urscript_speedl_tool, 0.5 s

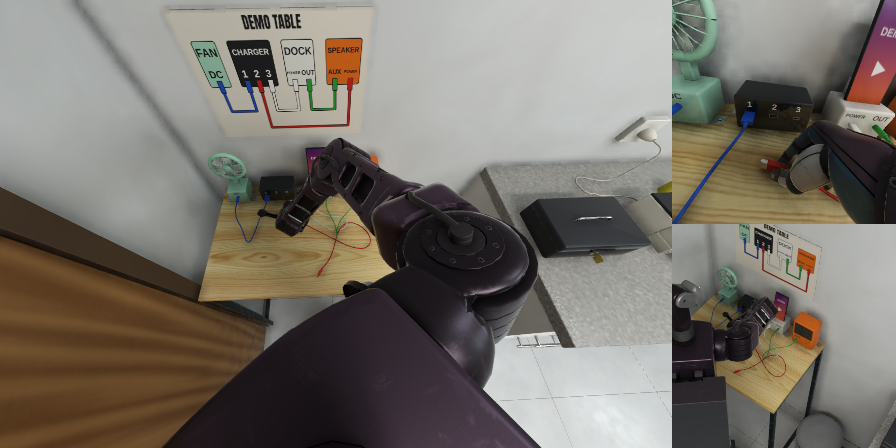R -200 697 433, -49 86 12, 30 4 95, 0, tips 13 34 104, 13 49 105, 6 37 55, -8 34 50, -18 33 45. Base. Head -42 60. Camera 1560, 0 87 49, 100 0 0

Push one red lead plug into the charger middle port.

speedl(in_tool([0.021, -0.003, -0.033, -0.10, 0.00, 0.21]), a=5)
rq_move(255)
set_thumb([0.000, 0.000, 0.000])
set_index([0.000, 0.000, 0.000])
set_middle([0.000, 0.001, -0.003])
set_ring([0.000, 0.002, -0.002])
set_little([-0.001, 0.003, -0.002])
set_base([0.000, 0.000, 0.000])
set_head([0.00, 0.00])
